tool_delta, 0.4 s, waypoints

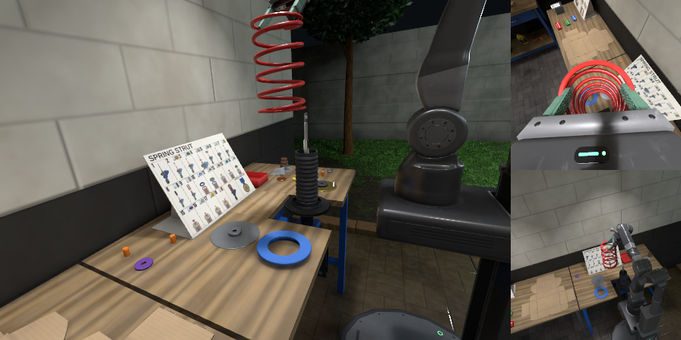R 69 -179 718, -50 72 -47, -68 1 74, 93. Base. Camera 418, -2 30 95, 100 8 0

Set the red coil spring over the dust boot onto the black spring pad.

R453500434498502499517 B500500500
